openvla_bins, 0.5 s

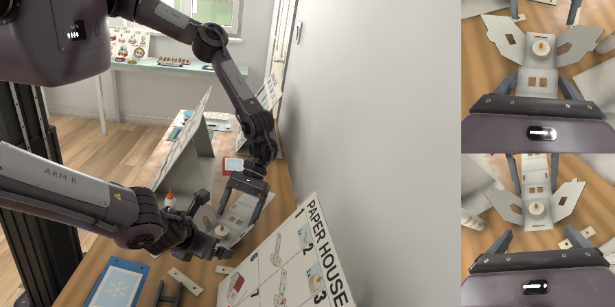R -56 211 684, 30 37 88, 86 30 -42, 110. L 14 178 800, -39 91 -15, -86 -30 42, 87. Base. Camera 1280, 8 -88 -46

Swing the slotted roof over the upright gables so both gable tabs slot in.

135 130 143 129 127 128 255 128 128 128 128 128 128 189 128 128 128
